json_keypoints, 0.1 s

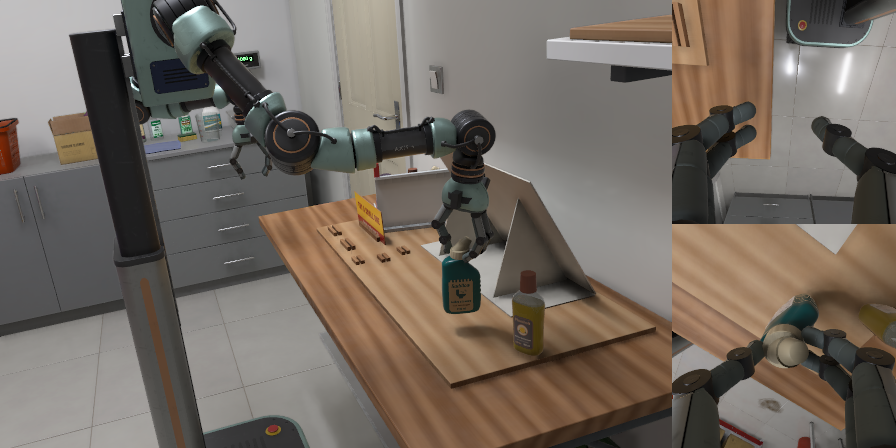R 491 -481 189, -7 13 -99, 57 -81 -15, 29, tips 0 -24 145, 12 23 147, -12 21 146. L 233 299 216, 0 0 -100, -100 0 0, 49, tips 0 34 146, 12 -33 147, -12 -33 147. Base. Camera -36 -1494 667, 25 91 -34, 95 -30 -10
{"right": {"points": [499.6, -495.9, 307.7, 477.0, -460.6, 192.6, 504.8, -500.5, 185.4], "thumb": [0.0, -24.4, 145.2], "index": [11.5, 23.1, 146.9], "middle": [-11.5, 20.7, 146.3]}, "left": {"points": [233.3, 298.6, 336.0, 198.7, 298.8, 216.0, 268.1, 298.8, 216.1], "thumb": [0.0, 33.7, 145.6], "index": [11.5, -32.6, 146.7], "middle": [-11.5, -32.9, 146.7]}, "base": [0.0, 0.0, 0.000]}

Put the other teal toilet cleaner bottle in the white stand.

{"right": {"points": [490.1, -498.7, 358.1, 472.8, -477.4, 240.1, 499.2, -498.7, 237.3], "thumb": [0.0, -8.1, 139.8], "index": [11.5, 8.6, 142.4], "middle": [-11.5, 9.2, 142.8]}, "left": {"points": [232.7, 299.0, 336.1, 198.1, 299.1, 216.0, 267.7, 299.1, 216.1], "thumb": [0.0, 34.4, 145.7], "index": [11.5, -32.7, 146.7], "middle": [-11.5, -32.9, 146.6]}, "base": [-0.1, -0.1, 0.000]}
